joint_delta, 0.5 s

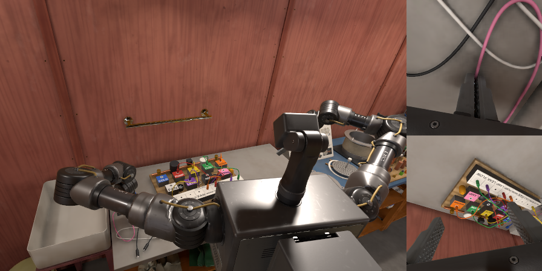R joints 128 54 -114 113 -55 24 95, 525 -261 313, 23 47 -85, -89 45 0, 90. L joints 95 65 -120 106 -64 -6 149, 428 475 13, 1 1 -100, -34 94 0, 3. Torso joints 718. Camera -329 333 922, 84 -19 -51, -18 -98 7

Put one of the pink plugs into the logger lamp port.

L535505516534462498508497
